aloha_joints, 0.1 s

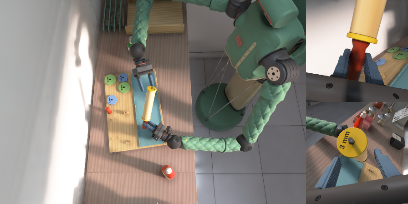R joints 89 44 -84 107 -59 38 -71, 773 23 374, 9 89 -45, 83 18 53, 66. L joints 21 28 -16 102 -69 33 -105, 852 164 199, 57 -80 20, -56 -56 -61, 27. Torso joints 922. Base. Camera 875 543 1607, -8 -33 -94, -93 37 -5
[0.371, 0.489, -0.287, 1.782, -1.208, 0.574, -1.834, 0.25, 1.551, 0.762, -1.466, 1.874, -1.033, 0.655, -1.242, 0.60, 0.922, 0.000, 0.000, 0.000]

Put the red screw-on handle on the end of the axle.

[0.372, 0.489, -0.287, 1.782, -1.206, 0.573, -1.830, 0.00, 1.587, 0.712, -1.532, 1.795, -1.084, 0.740, -1.311, 0.60, 0.921, 0.000, 0.000, 0.000]
